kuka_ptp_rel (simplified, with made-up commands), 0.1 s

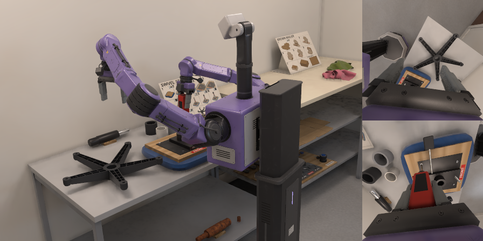R joints 89 48 108 91 54 122 103, 547 -207 931, 4 19 -98, -98 18 -1, 46. L joints 160 52 49 87 4 -145 4, 439 344 1134, 0 0 -100, 98 17 0, 94. Torso joints 611. Base. Camera -793 1377 1600, 61 -71 -34, -77 -63 -6

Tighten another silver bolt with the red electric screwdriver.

R: GRIP(36.2)
